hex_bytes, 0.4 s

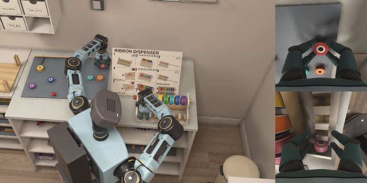R 75 1494 1069, 1 98 21, -7 21 -98, 50, tips 19 -33 131, 19 33 131, -19 34 131, -19 -34 131. L -199 1518 1472, 0 100 0, 100 0 -7, 17, tips 19 16 130, 19 -18 131, -19 -20 131, -19 18 131. Base. Camera 1544, 2 77 64, 100 -2 0

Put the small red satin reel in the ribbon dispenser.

7FB7F163A8077C98288C780080080080080080080080080080080080075780769B79B7FA839FA87F980B80C80080080080080D806800800800800800800
